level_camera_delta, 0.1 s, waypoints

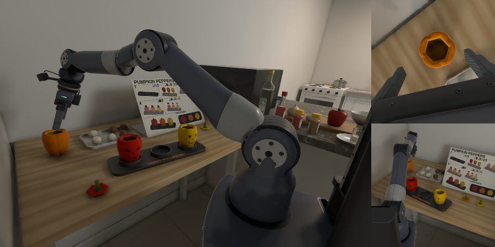R -451 239 634, -32 94 -14, -41 -1 91, 110. Base. Camera 1237, 2 33 94, 100 -5 0

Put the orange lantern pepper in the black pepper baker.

R491521502500501500500 B501500500
